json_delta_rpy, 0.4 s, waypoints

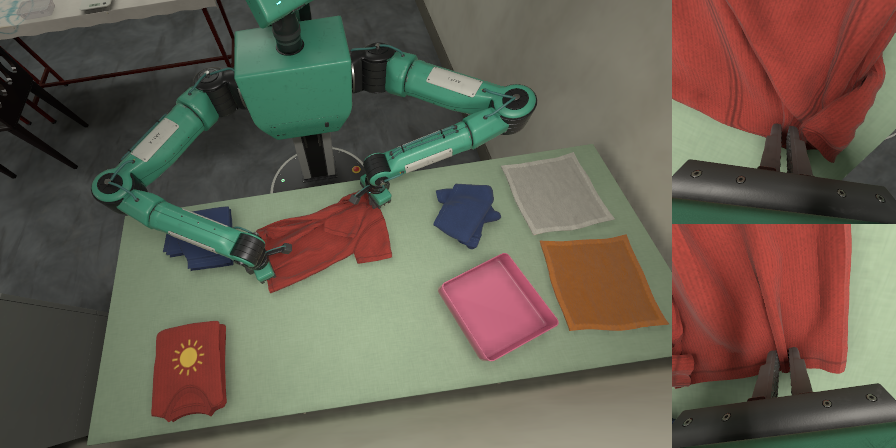R 577 -182 14, 0 0 -100, 95 32 0, 13. L 392 194 15, 0 0 -100, -92 -39 0, 8. Base. Camera 865 58 947, -41 0 -91, 13 99 -6

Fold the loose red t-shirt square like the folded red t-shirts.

{"right": {"position": {"x": -0.4, "y": -0.5, "z": -3.7}, "rotation": {"roll": -0.2, "pitch": 0.4, "yaw": 0.5}, "grip": 0.02}, "left": {"position": {"x": 0.5, "y": 1.0, "z": -2.9}, "rotation": {"roll": 0.1, "pitch": 0.0, "yaw": 0.1}, "grip": 0.01}, "base": {"forward": 0.1, "left": 0.0, "turn_left": 0.0}}
